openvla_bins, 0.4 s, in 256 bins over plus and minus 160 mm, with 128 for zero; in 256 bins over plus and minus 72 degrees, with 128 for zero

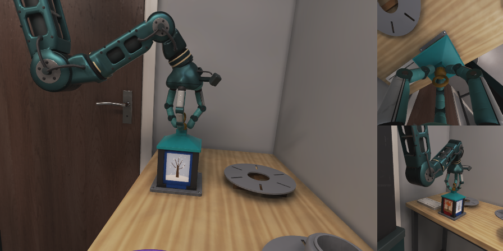R -17 -5 570, -7 98 18, -92 1 -38, 26, tips 0 -22 152, 19 11 152, -18 11 152. Base. Camera 275, 7 -98 -19

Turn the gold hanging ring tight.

128 128 128 131 72 118 43 128 128 128 128 128 128 128 128 128 128 128 128
